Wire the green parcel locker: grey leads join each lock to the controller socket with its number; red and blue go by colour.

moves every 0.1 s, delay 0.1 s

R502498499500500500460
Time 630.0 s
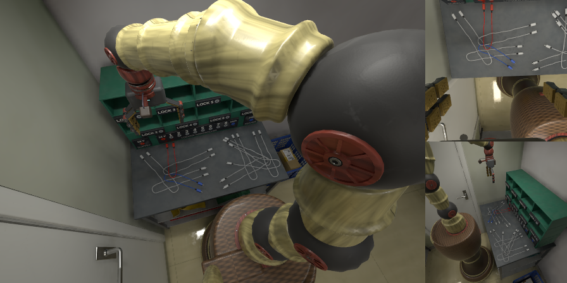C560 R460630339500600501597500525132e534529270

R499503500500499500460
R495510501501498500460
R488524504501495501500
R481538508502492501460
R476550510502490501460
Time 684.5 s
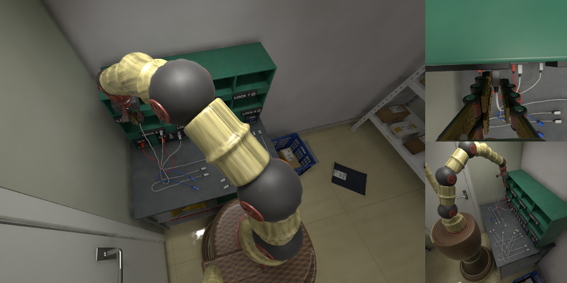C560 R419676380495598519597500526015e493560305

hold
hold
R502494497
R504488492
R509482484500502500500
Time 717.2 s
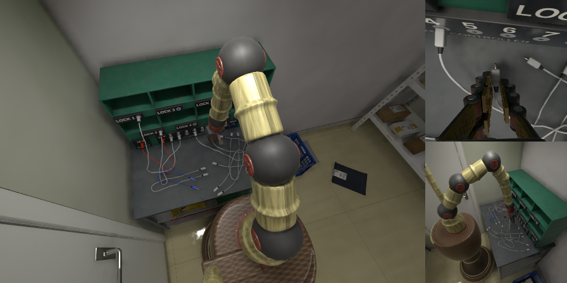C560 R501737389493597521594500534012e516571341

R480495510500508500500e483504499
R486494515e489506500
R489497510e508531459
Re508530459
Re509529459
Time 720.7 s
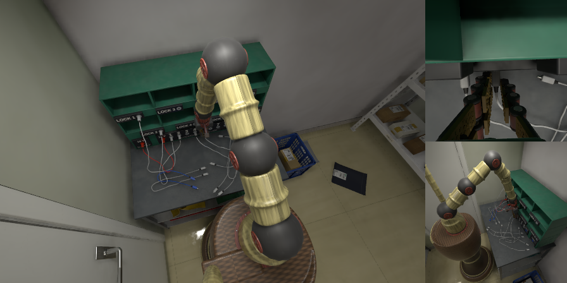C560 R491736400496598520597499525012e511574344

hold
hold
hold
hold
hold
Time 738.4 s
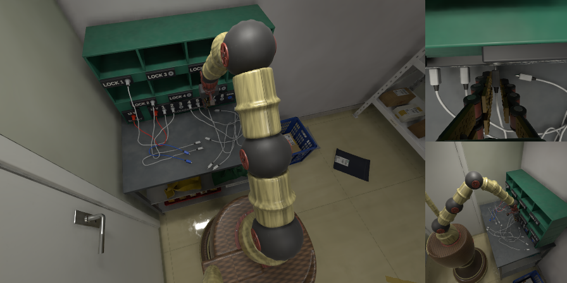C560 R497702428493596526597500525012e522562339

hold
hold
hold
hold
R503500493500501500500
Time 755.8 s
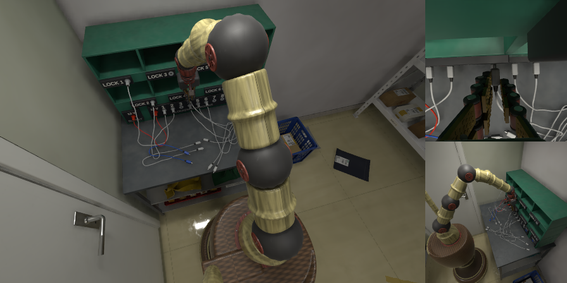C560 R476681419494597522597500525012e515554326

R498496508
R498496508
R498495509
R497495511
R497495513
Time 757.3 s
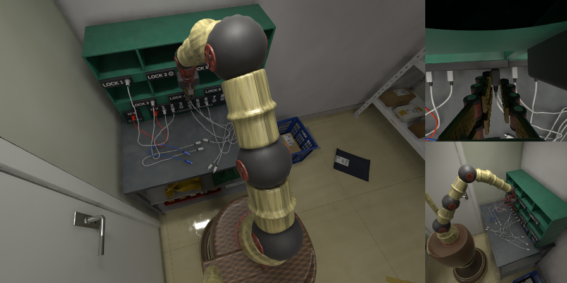C560 R475681420494597523597500524012e515554325

R501496498500500500513
hold
hold
hold
hold
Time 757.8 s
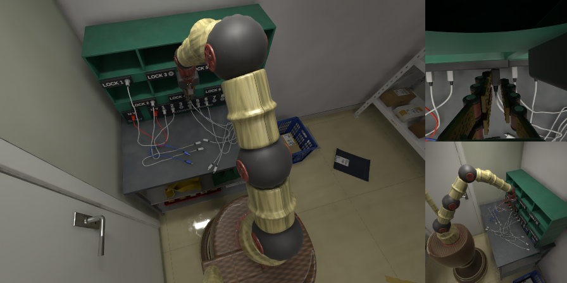C560 R475681420495597523597500524015e515554325

hold
R502499499
R503493495
R505486489500499501500
R508481484500497501500
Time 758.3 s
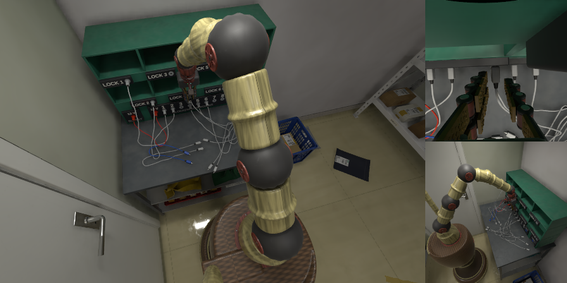C560 R476679418494597523597500524025e516553324

R513482481500493500500
R520488479499484500500
R526494476499474500500
R529500471499466500500
R528503466499463500500
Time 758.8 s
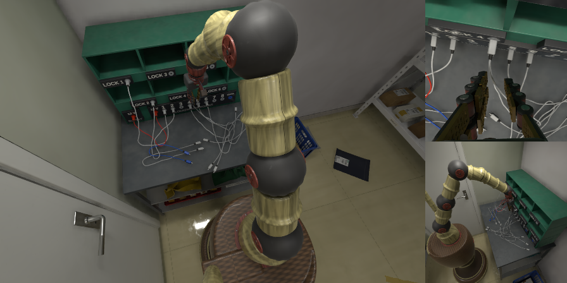C560 R485674408488597520586500550025e523545316

R522507461499462500500
R516510457499462499500
R513511456499461499500
R512511455499461499500
R513512455500461500500
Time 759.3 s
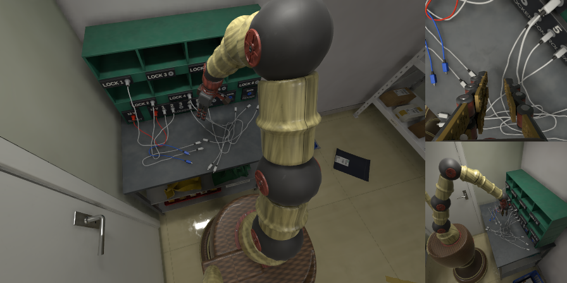C560 R493679388480598508536500593025e530540310

R514512455500462500500
R514511456500462500500
R513512455499461499500
R512512455500461499500
R513512455500462499500
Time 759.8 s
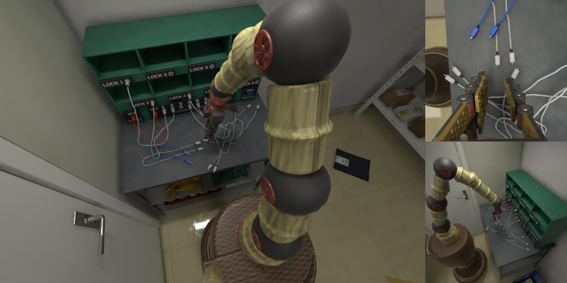C560 R499686365480598494469500595025e532538305

R513511456500462500500
R514512455500462500500
R513512457500463500500
R512512461500466499500
R509512471500474499500
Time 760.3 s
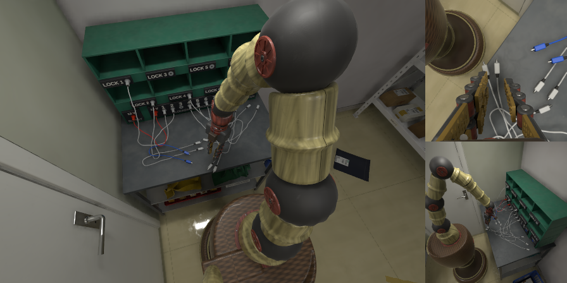C560 R506694341490598484414500550025e531537301

R506514481500484500500e493505509
R504516491500492500500e492507516
R503517496e493509518
R502511498e495508512
R501503499e498504505
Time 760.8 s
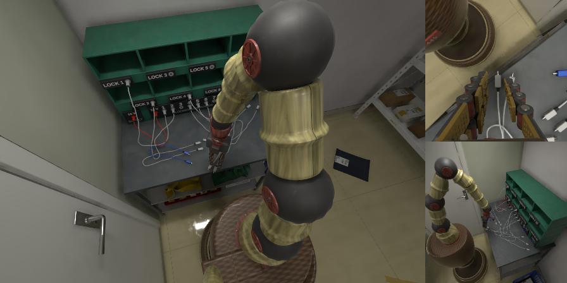C560 R508702336493598482407500536025e528540305

Re499501502
hold
R501499500500501501494
R501505500
R501512500500501500500
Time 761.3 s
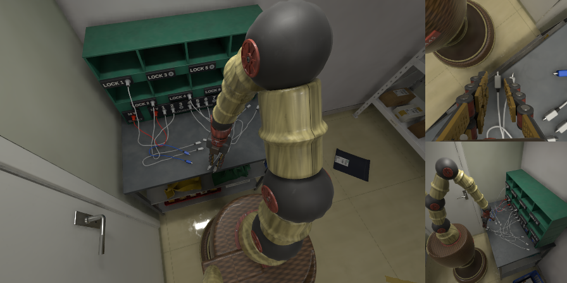C560 R507703336492598483407499537025e528541307

R500521500500502500500
R500526501501502500500
R501524500501502500500
R501517500
R501513499
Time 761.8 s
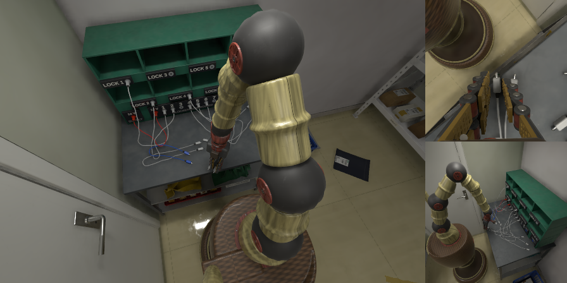C560 R507714337493598483408500539019e525547314

R502512499
R503508503
R504504509
R505501510
R505500508
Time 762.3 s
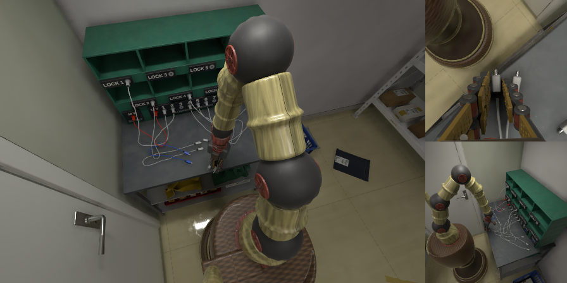C560 R508719339492598483408500540019e524551320

hold
R502498502
R501498500
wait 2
R501500499
R501501499500499500481
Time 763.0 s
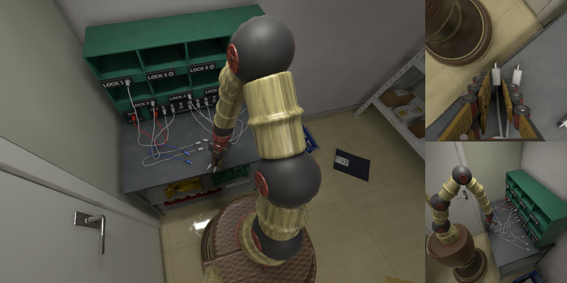C560 R509719341492598483408500540019e525552321

hold
hold
hold
hold
hold
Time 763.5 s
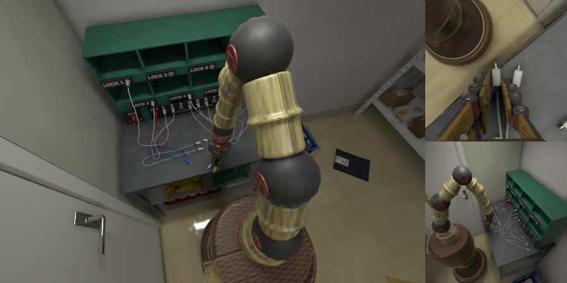C560 R509720341493598483408500539014e525553321

hold
hold
hold
hold
R501498499
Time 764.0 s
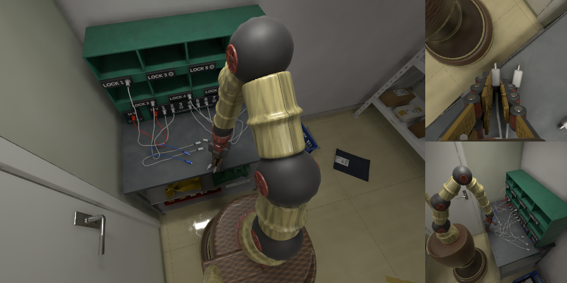C560 R509720341493598483408500539012e525553321

R501491499
R501483499500501501500
R501473500500505501500
R501467499500512500500
R501461500499523500500
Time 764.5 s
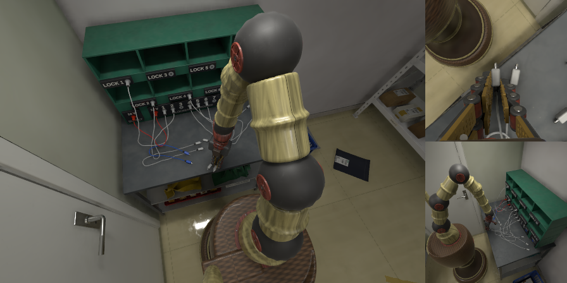C560 R509714341491598484409499541012e527548316

R500460504499531500500
R501468514499535501500
R501479525499536501500
R502491536498537501500
R502499544499537500500
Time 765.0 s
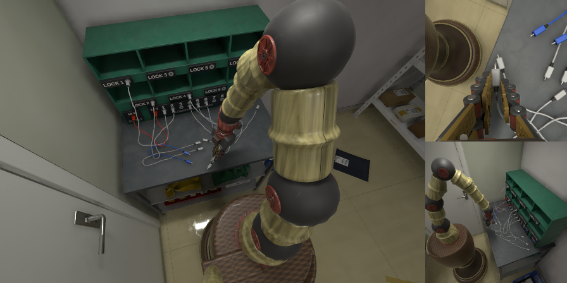C560 R509698347483598490442499582012e534539305

R502503547500537500500
R502503547501537500500
R503503546501536501500
R503503547501536501500
R503503547501537500500
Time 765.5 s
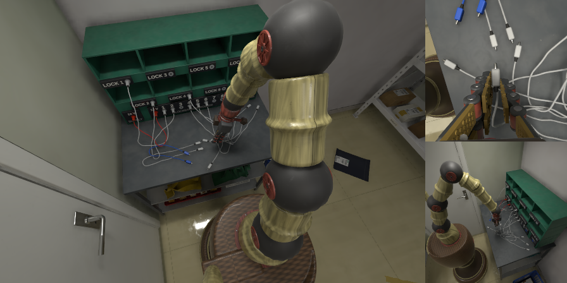C560 R510699370479598501504500600012e535543313

R502503548501537500500
R502503547501537500500
R503503547501537500500
R503503546501537500500
R503503546501536500500
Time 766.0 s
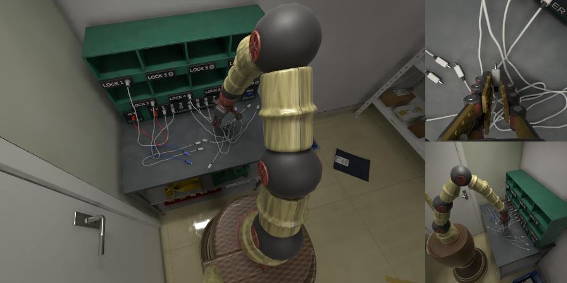C560 R511701394483598514565500576012e534549323

R502502544501535500500
R502501541502532500500
R500501534502523500500
R499500527501513500500
R498499521501506500500
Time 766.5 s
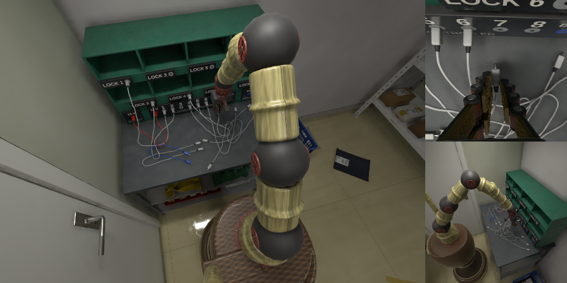C560 R511703417493597522596501528012e530558334

R497498516
R498498509
hold
hold
hold
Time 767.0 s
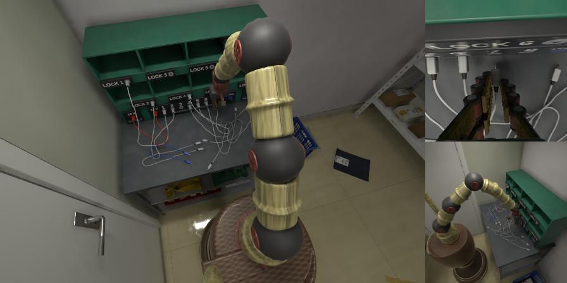C560 R510703423494597523597500524012e530560335

R501498500
R500498502500499500500
R499498504
R499498505500499500500
R499498506500499500500
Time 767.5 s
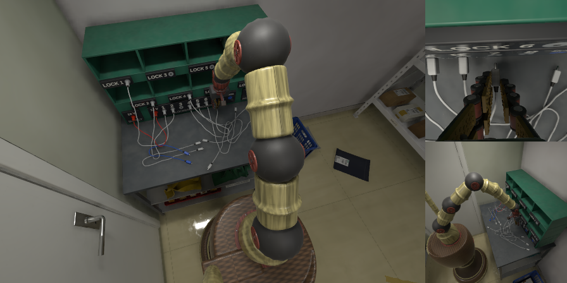C560 R510703424494597523597500525012e529561336

R499498506
R499498505
R499498505
R500497505
R499497506
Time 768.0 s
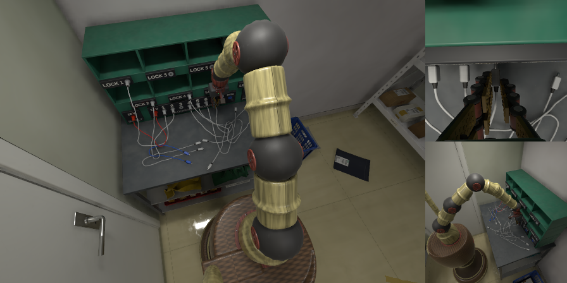C560 R509703428494597522597500526012e529563338

R499496507
R499496508
R498496510
R498495510502500500500
R498495510
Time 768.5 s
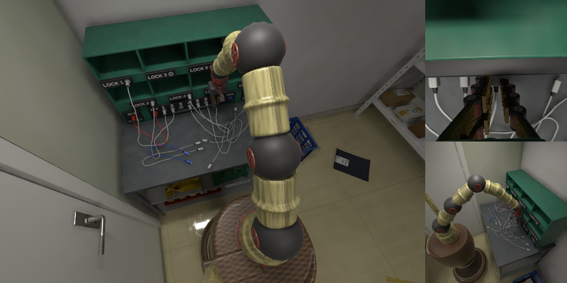C560 R509703430494598521596500526012e529564340

R497495513
R497494515
R501499500501500500500
R501498500503500501500
hold
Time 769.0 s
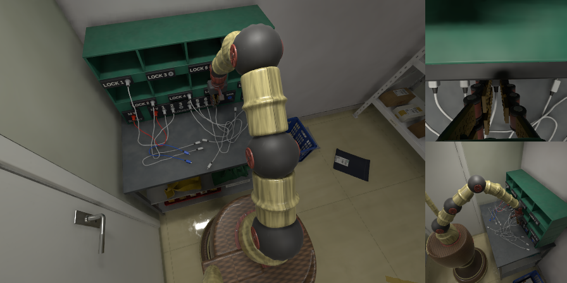C560 R508703431495598519596500527012e528566342

hold
hold
hold
R501496499502500501500
R501496497
hold
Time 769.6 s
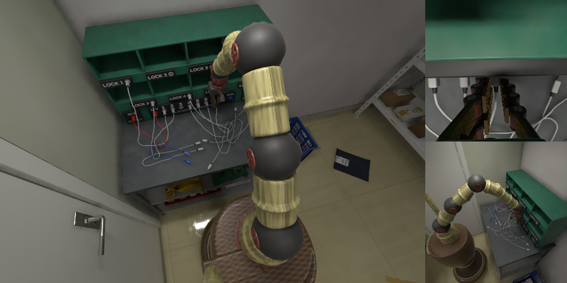C560 R509703429494597522596500527012e529563338

hold
R501497498
hold
hold
hold
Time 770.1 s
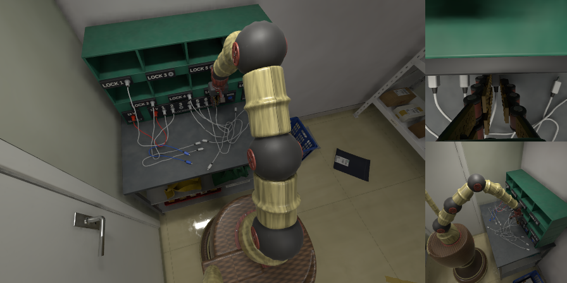C560 R509703428494597522596500527012e529563338

R501497498500500500513
hold
hold
hold
hold
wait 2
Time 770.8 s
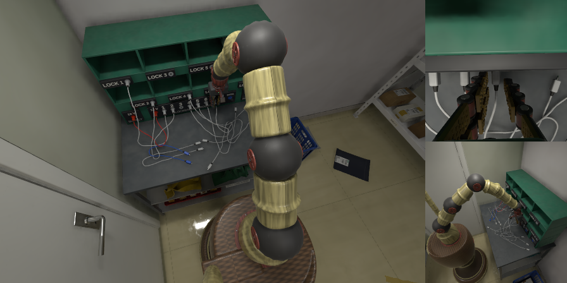C560 R509703429494597522596500527025e529563338

R502493495
R504486490
R508481487500502500500
R513482488500505500500
R524486496499514501500
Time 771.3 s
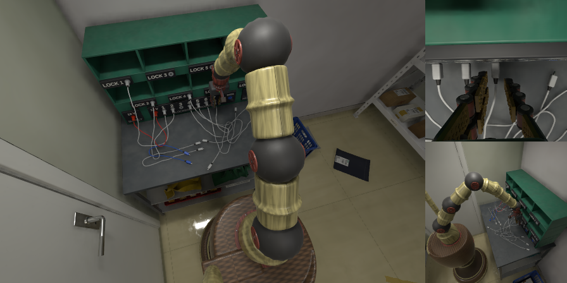C560 R511698425494597523597500525025e531558333

R537492505499524501500
R548497511499531502500
R554499514499535502500
R556498514499537502500
R556497514500537502500
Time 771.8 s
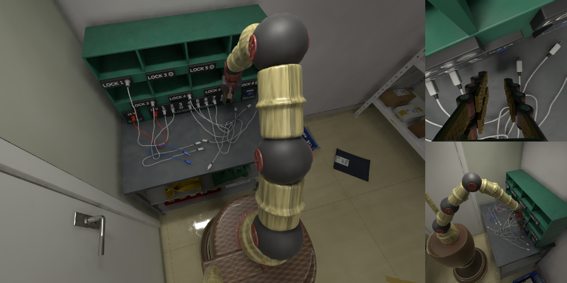C560 R529695428500598522599503483025e538558335

R553497513500536502500
R550498512501534502500
R538503510501526501500
R525508506501517500500
R512514503500509500500
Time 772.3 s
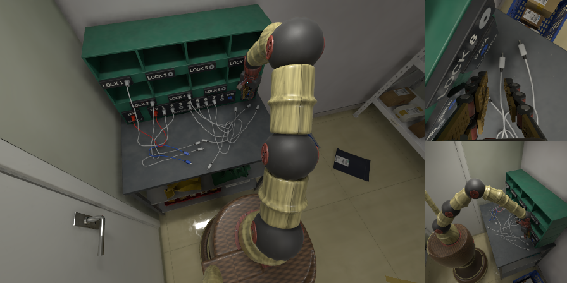C560 R556696435509598519570508429025e548564340

R504516500
R500511499
hold
hold
hold
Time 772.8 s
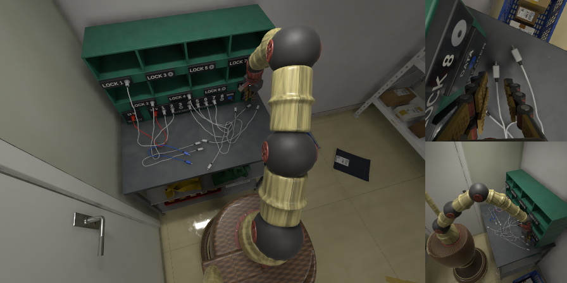C560 R558702436510598518566508425025e549567342

hold
hold
R498499500
hold
hold
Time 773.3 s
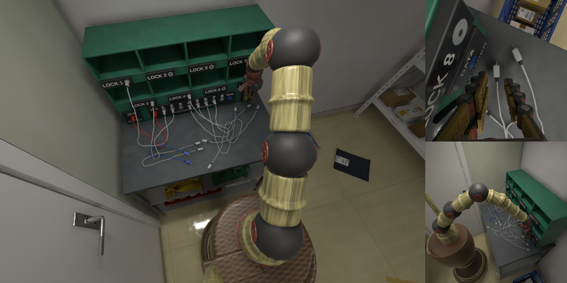C560 R558702436510598518566508425025e548567343

hold
R499505498
R499514498
R499524498
R499528500501500499500
R499526500
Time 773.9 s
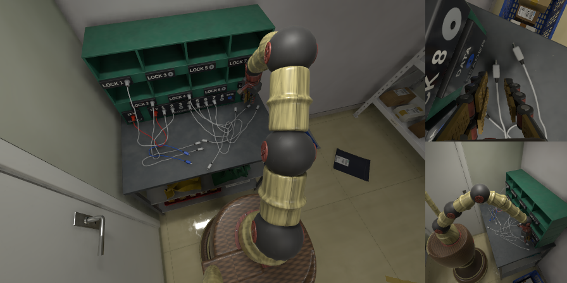C560 R557710436510598518566507425025e548572346

R500519501
R501514501
R501511501501500500475
R501506500
hold
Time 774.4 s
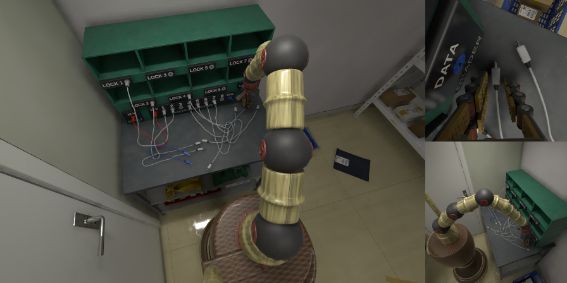C560 R558719437510598519566508425025e548577349

R500498499500500500500
hold
hold
hold
hold
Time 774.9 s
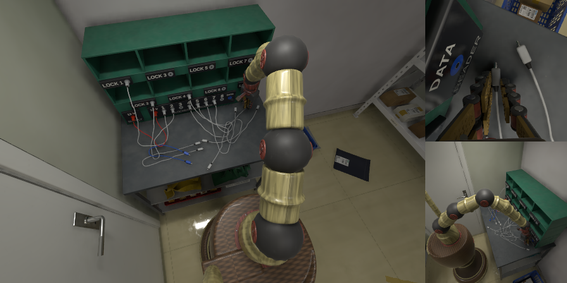C560 R558720437510598519566508425013e548577350

hold
hold
R500497499
R500490497500499500500
R500481496500497500500
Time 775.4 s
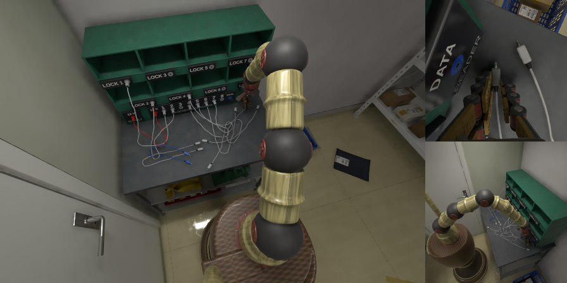C560 R558719437510598519566508425012e548577350

R499470493500488499500
R495465491499478499500
R482471487499471498500
R467483483499468498500
R454492478500465497500
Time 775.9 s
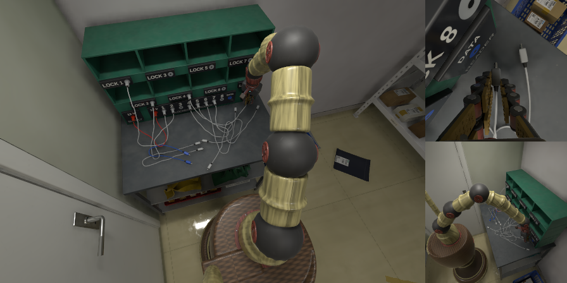C560 R555707434506598521584506446012e548567342

R448493477500463497500
R447494476500462497500
R450495478500464498500
R461496487501472499500
R473496498501481500500
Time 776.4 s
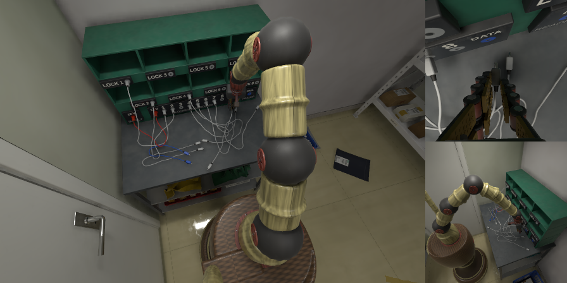C560 R530704423499597523600500507012e538560336

R485498508500490501500
R491499513
R496498511
hold
hold
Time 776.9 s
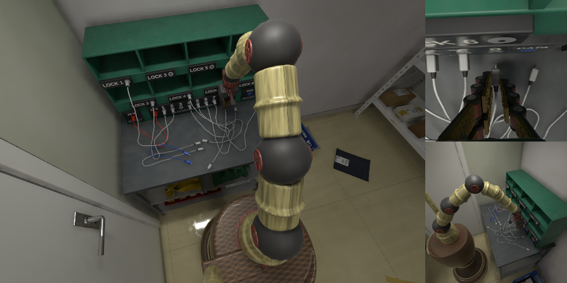C560 R521704426494597523597500525012e535562336

hold
hold
hold
R502499500
hold
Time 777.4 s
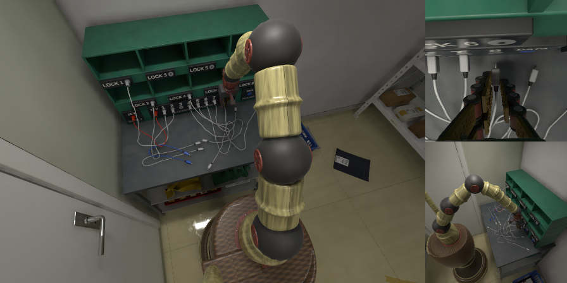C560 R521703426494597523597500525012e535561337

R502499499
hold
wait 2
R500498500
R499498502
R498497504
